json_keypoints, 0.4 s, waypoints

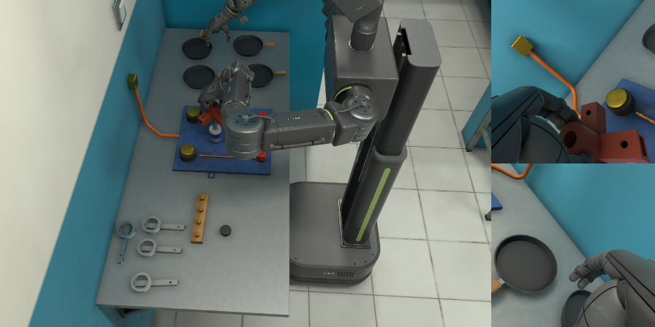R 502 -394 117, 0 0 -100, 97 26 0, 68, tips 13 -1 105, 20 80 105, 5 80 105, -8 34 55, -18 33 50. L 483 -9 158, 0 0 -100, -97 25 0, 27, tips 13 -20 104, 20 -59 105, 5 -59 105, -8 -36 47, -19 -35 43. Base. Camera 321 1041 1279, 3 -59 -81, -100 -5 0
{"right": {"points": [501.9, -394.6, 237.1, 459.8, -405.5, 116.9, 544.7, -383.1, 117.3], "thumb": [12.8, -0.8, 104.5], "index": [19.7, 79.6, 105.4], "middle": [5.1, 79.6, 105.2], "ring": [-8.2, 33.8, 55.3], "little": [-17.7, 32.8, 50.4]}, "left": {"points": [482.6, -8.7, 277.9, 460.4, -2.8, 157.8, 505.7, -14.5, 158.0], "thumb": [13.0, -19.9, 104.3], "index": [20.3, -59.2, 105.2], "middle": [4.8, -59.4, 104.9], "ring": [-8.2, -36.3, 46.8], "little": [-18.5, -35.3, 42.7]}, "base": [0.0, 0.0, 0.000]}

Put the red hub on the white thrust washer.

{"right": {"points": [502.9, -393.4, 237.3, 460.2, -404.7, 117.4, 545.0, -382.7, 117.2], "thumb": [12.8, -1.4, 104.2], "index": [19.8, 79.8, 105.3], "middle": [5.2, 79.6, 105.3], "ring": [-8.4, 33.8, 55.6], "little": [-17.5, 32.8, 50.6]}, "left": {"points": [478.0, -8.8, 247.9, 462.4, -4.6, 127.9, 493.7, -13.2, 127.9], "thumb": [15.6, -47.7, 94.3], "index": [18.1, -45.5, 101.4], "middle": [4.7, -46.8, 100.4], "ring": [-8.3, -36.4, 46.5], "little": [-18.0, -34.4, 43.7]}, "base": [-0.3, 0.3, 0.000]}
